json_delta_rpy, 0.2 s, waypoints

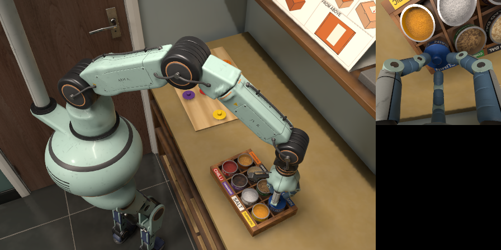R 153 -614 98, 0 -1 -100, 99 14 0, 30, tips 0 -22 147, 20 12 147, -20 12 147. Base. Camera -448 -759 1090, 51 42 -75, 60 -80 -4

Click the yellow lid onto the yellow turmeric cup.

{"arm": {"position": {"x": 18.0, "y": 26.0, "z": 10.0}, "rotation": {"roll": 0.5, "pitch": 0.2, "yaw": -0.5}, "grip": 0.14, "thumb": {"thumb_x": 0.0, "thumb_y": 5.0, "thumb_z": -2.0}, "index": {"index_x": -6.0, "index_y": -4.0, "index_z": -3.0}, "middle": {"middle_x": 6.0, "middle_y": -4.0, "middle_z": -3.0}}, "base": {"forward": 0.2, "left": 0.1, "turn_left": 0.0}}
